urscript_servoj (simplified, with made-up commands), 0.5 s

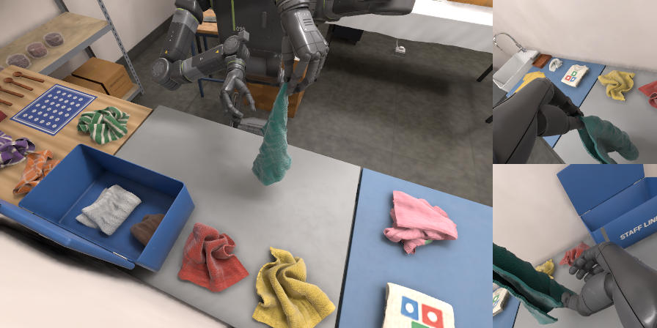R joints 59 13 -70 123 -6 -94 139, 474 77 1018, 56 72 -41, 79 -62 0, 31, tips 15 24 124, 21 70 125, 4 70 125, -13 70 122, -28 72 109. L joints 125 34 -92 92 72 -105 99, 548 198 1188, 18 -6 -98, -68 -73 -9, 0, tips 14 -40 126, 20 -53 126, 4 -51 127, -13 -47 122, -28 -49 109. Torso joints 262. Base. Camera 969 207 1514, -53 -14 -84, -25 97 0
right: servoj([1.0297, 0.2316, -1.2277, 2.1500, -0.1108, -1.6470, 2.4316])
right: rq_move(173)
right: set_thumb([0.015, 0.024, 0.124])
right: set_index([0.021, 0.070, 0.125])
right: set_middle([0.004, 0.070, 0.125])
right: set_ring([-0.013, 0.070, 0.122])
right: set_little([-0.028, 0.072, 0.109])
left: servoj([2.1812, 0.5856, -1.6060, 1.5992, 1.2647, -1.8262, 1.7352])
left: rq_move(255)
left: set_thumb([0.014, -0.040, 0.126])
left: set_index([0.020, -0.053, 0.126])
left: set_middle([0.004, -0.051, 0.127])
left: set_ring([-0.013, -0.047, 0.122])
left: set_little([-0.028, -0.049, 0.109])
set_torso([0.262])
set_base([0.000, 0.000, 0.0000])

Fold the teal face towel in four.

right: servoj([1.0308, 0.2299, -1.2266, 2.1507, -0.1096, -1.6490, 2.4304])
right: set_thumb([0.016, 0.024, 0.124])
right: set_index([0.021, 0.069, 0.125])
right: set_ring([-0.013, 0.071, 0.121])
left: rq_move(254)
left: set_thumb([0.018, -0.069, 0.115])
left: set_index([0.019, -0.035, 0.119])
left: set_middle([0.005, -0.042, 0.122])
left: set_ring([-0.013, -0.048, 0.122])
set_base([0.000, 0.000, 0.0001])
